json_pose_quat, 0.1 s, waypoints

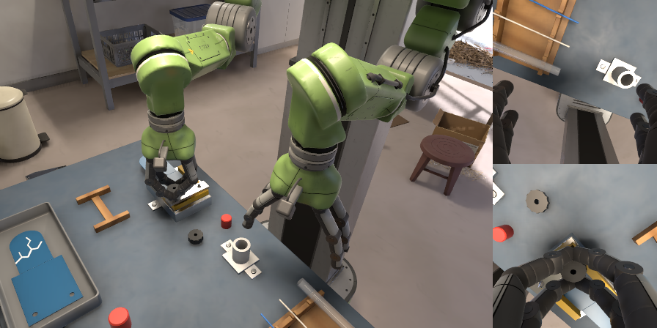R 395 -62 889, 0 0 -100, 69 -73 0, 0, tips 19 -6 144, 18 3 144, -18 6 146, -18 -6 146. L 360 198 943, 0 0 -100, 23 -97 0, 126, tips 18 74 147, 18 -74 147, -18 -74 147, -18 74 147. Base. Camera 705 375 1377, -60 -50 -62, -67 74 5
{"right": {"position": [0.395, -0.062, 0.889], "rotation": [0.001, -0.929, -0.371, -0.002], "gripper": 0.000, "thumb": [0.019, -0.006, 0.144], "index": [0.018, 0.003, 0.144], "middle": [-0.018, 0.006, 0.146], "ring": [-0.018, -0.006, 0.146]}, "left": {"position": [0.360, 0.198, 0.943], "rotation": [0.000, 0.993, 0.115, -0.001], "gripper": 0.126, "thumb": [0.018, 0.074, 0.147], "index": [0.018, -0.074, 0.147], "middle": [-0.018, -0.074, 0.147], "ring": [-0.018, 0.074, 0.147]}, "base": [0.000, 0.000, 0.000]}

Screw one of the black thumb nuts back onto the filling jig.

{"right": {"position": [0.394, -0.061, 0.886], "rotation": [0.001, -0.935, -0.354, -0.003], "thumb": [0.018, -0.003, 0.142], "index": [0.018, -0.004, 0.140], "middle": [-0.018, -0.006, 0.139], "ring": [-0.018, 0.007, 0.140]}, "left": {"position": [0.359, 0.198, 0.943]}}
